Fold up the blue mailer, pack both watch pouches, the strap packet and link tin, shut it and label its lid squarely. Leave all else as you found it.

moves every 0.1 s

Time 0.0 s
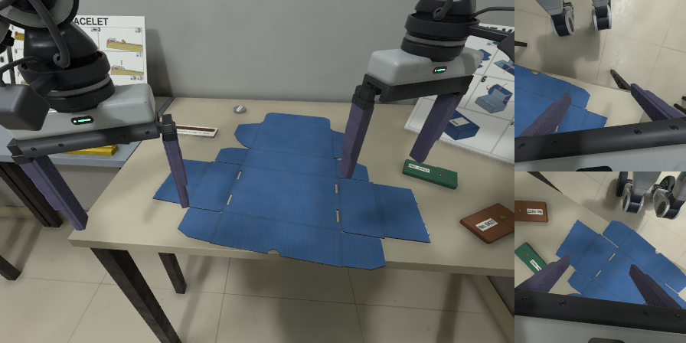C540 R554565332500600500404500471128e609489281 L459570311500600500404500471128e401524268 E483540

hold
E490500
E465502
E432503
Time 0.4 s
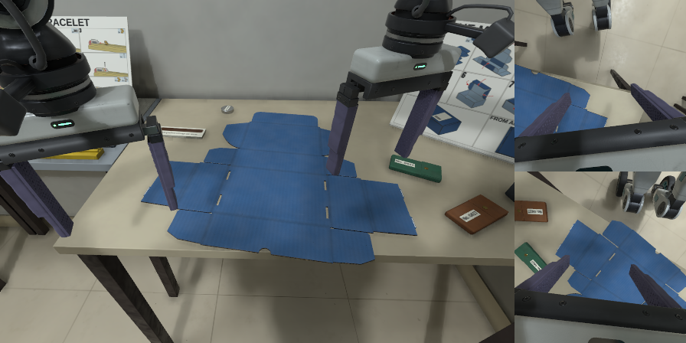C541 R546565336500600500407500463128e604489290 L452570307500600500407500463128e398524259 E478540

E402504
E385505
E386505
E405504
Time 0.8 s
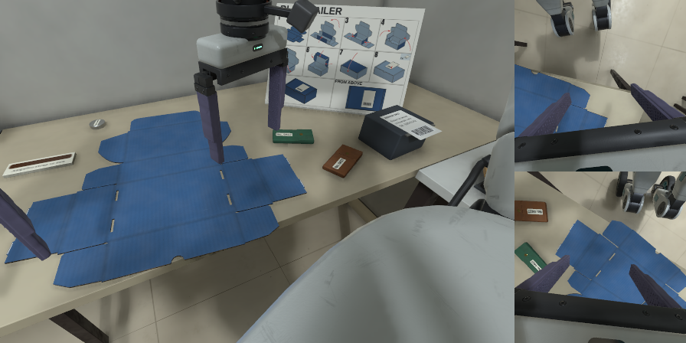C542 R492564344500600500435500424128e565489330 L422569275500600500434500424128e396523208 E451542

E438503
hold
hold
hold
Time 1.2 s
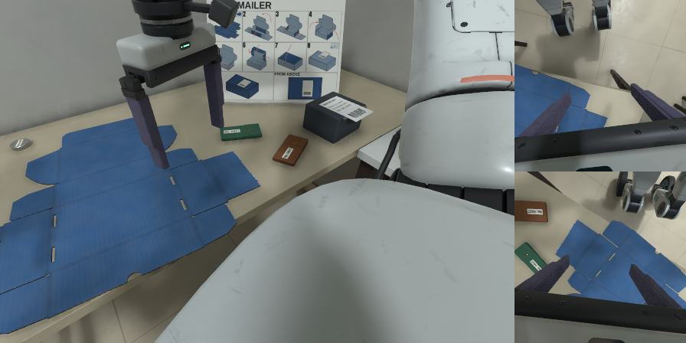C542 R474564341500600500447500415128e549489338 L416569262500600500447500415128e401523192 E442542

hold
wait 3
E513502
E538508
E572515
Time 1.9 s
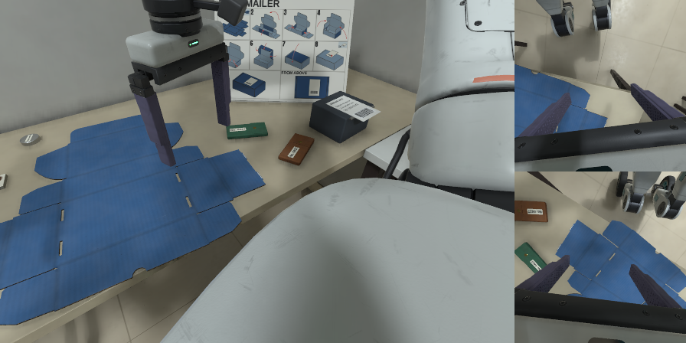C543 R480564342500600500443500418128e555489336 L418569267500600500443500418128e399523197 E445543

E604521
E627526
E637528
E633528
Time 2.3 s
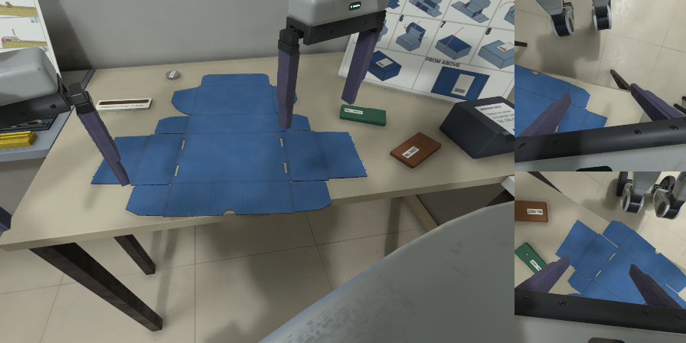C549 R537562341500600500410500456128e599487299 L446567305500600500410500456128e396521253 E474549

E615524
E586518
E550510
hold
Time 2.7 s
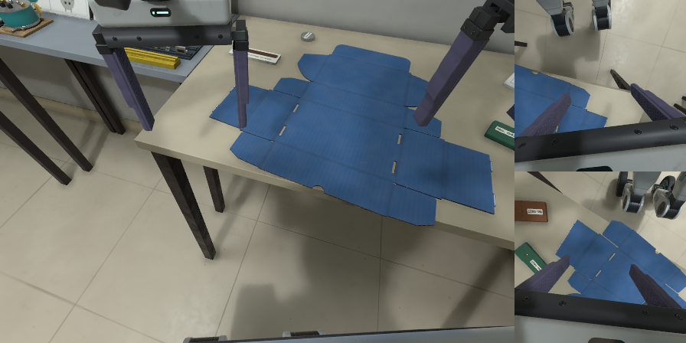C554 R579560318500600500400500497128e619485255 L482565323500600500400500497128e414519296 E498554

hold
hold
hold
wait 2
R500499500 L500499500
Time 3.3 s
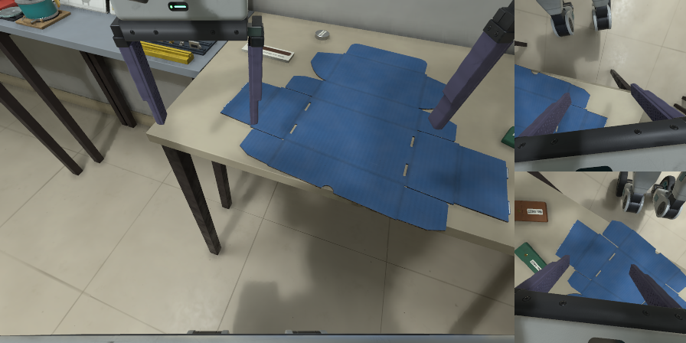C554 R582560316500600500400500499128e619485251 L484565323500600500400500500128e416519299 E500554

R500496500e500496500 L500496500e500496500
R500489500e500489500 L500489500e500489500
R500482500e500482500 L500482500e500482500
R500477500e500479500 L500477500e500478500
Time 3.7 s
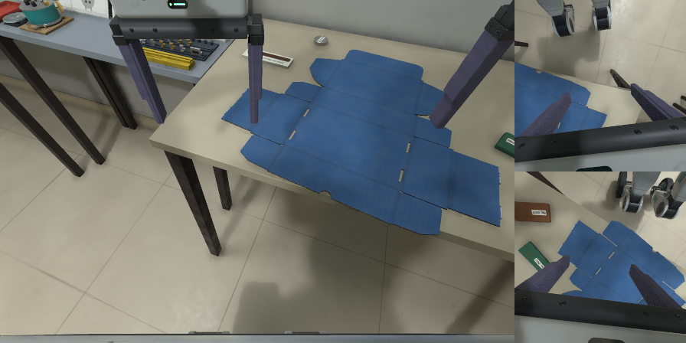C554 R582560316500600500400500499128e619486251 L484565323500600500400500500128e416520299 E500554

R500474500e499478499 L500474500e501477500
R500477500e499479499 L500477500e501479500
R500480500e500480500 L500480500e500480500
R500481500e500480500 L500481500e500480500
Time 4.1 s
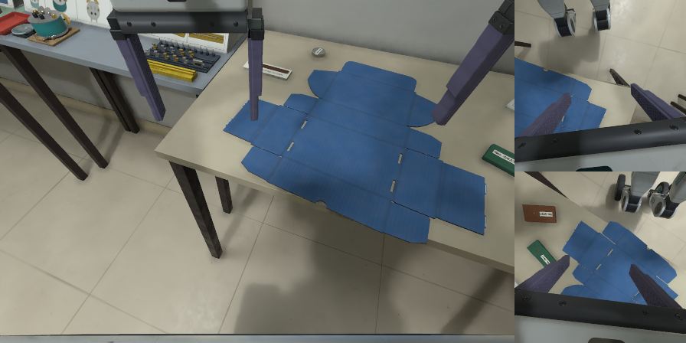C554 R582558316500600500400500499128e619485251 L484563323500600500400500500128e417519299 E500554

R500481500e500480500 L500481500e500481500
R500480500e500480500 L500481500e500481500
R500480500e500480500 L500480500e500480500
R500481500e500480500 L500480500e500480500
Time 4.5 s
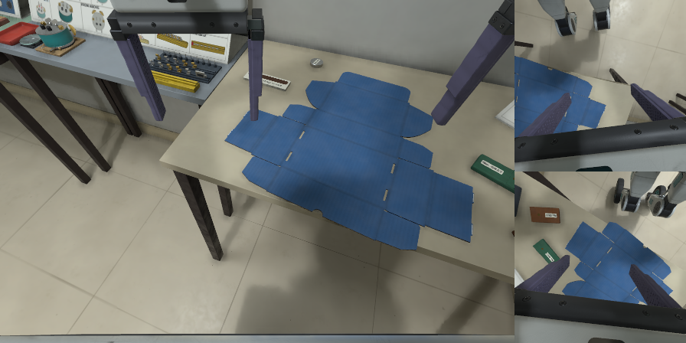C554 R582558316500600500400500499128e619485251 L484563323500600500400500500128e417519299 E500554

R500481500e500480500 L500481500e500480500
R500484500e501481501 L500484500e499482500
R500490500e501486501 L500490500e499487500
Re501494501
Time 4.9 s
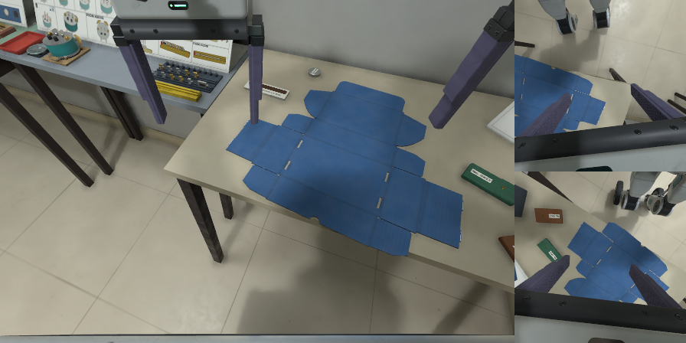C554 R582560316500600500400500499128e619485252 L484565323500600500400500500128e416519299 E500554

hold
hold
hold
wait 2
L500500500500499500500
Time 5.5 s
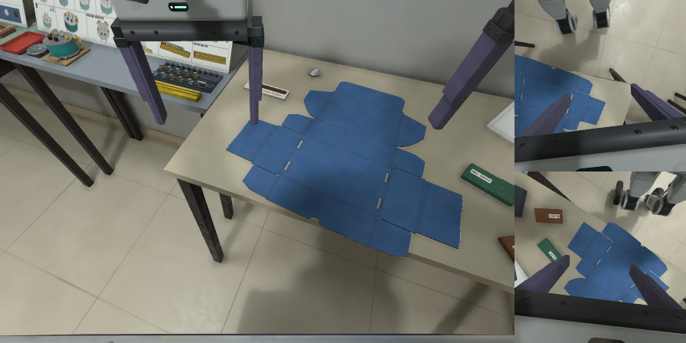C554 R582560316500600500400500499128e619485252 L484565323500600500400500500128e416519299 E500554

L499501501500496500500
L499501502501493500500
L499502503501490499500
L499503503502488499500
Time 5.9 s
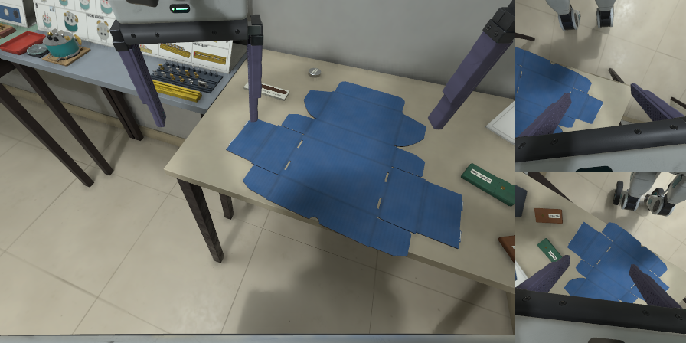C554 R582560316500600500400500499128e619485252 L484566324501600501401501489128e416519299 E500554

L498503504502485499500
L498503505502482499500e495496497
L497504505502479498500e495495497
L497505506502477498500e494497497
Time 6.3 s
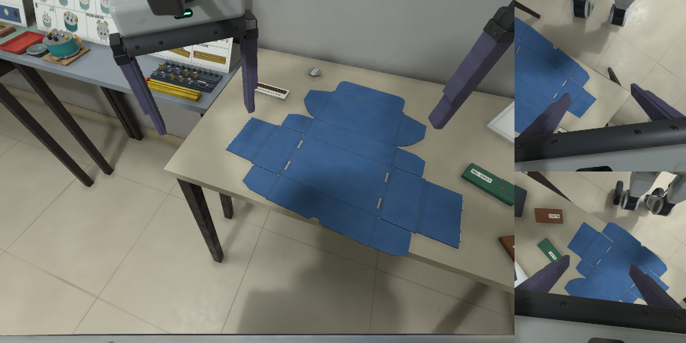C554 R582560316500600500400500499128e619485252 L483567326502600504407503463128e413518297 E500554

L497505507502475497500e494498497
L496506507503472497500e492498496
L496506507503471496500e492498496
L496506507502469495500e491497495
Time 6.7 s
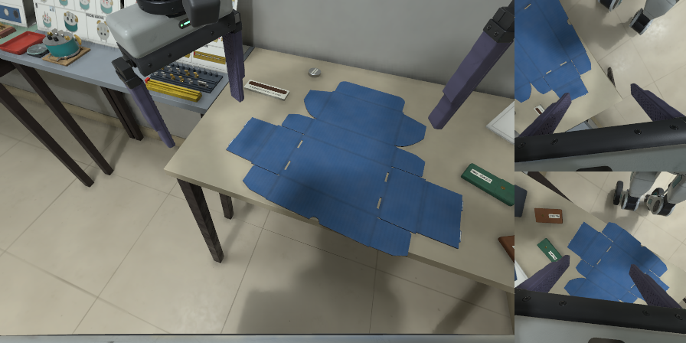C554 R582560316500600500400500499128e619485252 L481570329504600509431509429128e410517296 E500554

L495506507502468495500e491497495
L495506507502467495500e491498495
L495506508502466494500e491498495
L494507507501465493500e490498494
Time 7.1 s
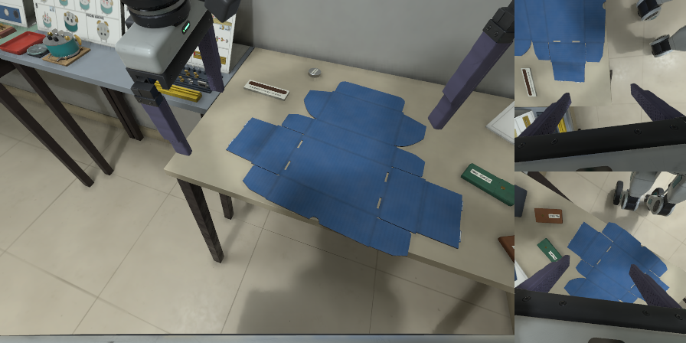C554 R582560316500600500400500499128e619485252 L479573333506599515476516404128e407516294 E500554

L494507507501465492500e489498493
L494507507501465491500e490497493
L494506506501465491500e491498494
L494506506500465491500e491499494
